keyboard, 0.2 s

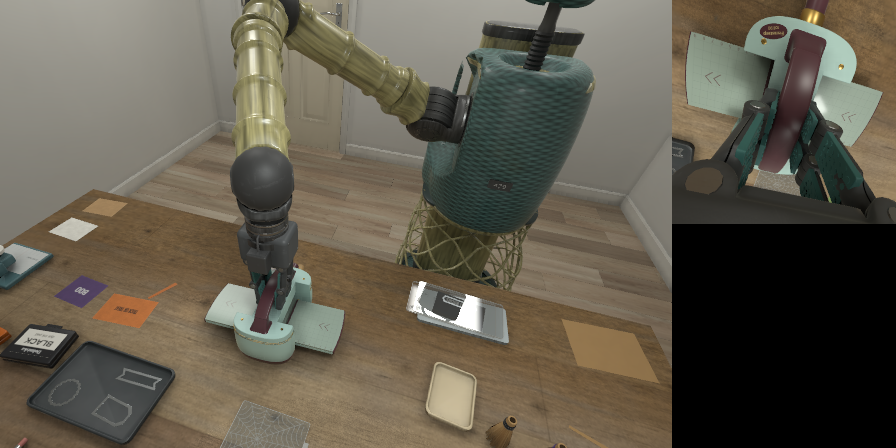R -85 482 409, 0 100 1, 97 0 -24, 22. Camera 1370, 3 62 78, 100 -5 0

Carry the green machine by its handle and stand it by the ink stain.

> a1 r17 x22
